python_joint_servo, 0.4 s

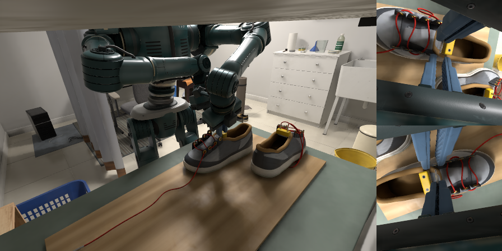R joints 82 14 -98 115 -118 86 -72, 367 23 144, 29 5 -95, -5 -100 -7, 3. L joints 92 -1 -111 68 -68 98 68, 415 19 148, -35 33 -88, 3 94 34, 12. Torso joints 493. Base. Camera 832 -354 447, -77 46 -45, 53 85 -6
right.servo_j([1.436, 0.240, -1.707, 2.016, -2.064, 1.495, -1.263])
right.gripper.move(0.003)
left.servo_j([1.606, -0.014, -1.934, 1.193, -1.194, 1.710, 1.187])
left.gripper.move(0.012)
torso.move(0.493)
base.move(0.000, 0.000, 0.000)

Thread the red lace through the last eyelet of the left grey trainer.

right.servo_j([1.394, 0.320, -1.661, 1.996, -2.003, 1.388, -1.339])
right.gripper.move(0.000)
left.servo_j([1.548, 0.012, -1.888, 1.064, -1.154, 1.710, 1.022])
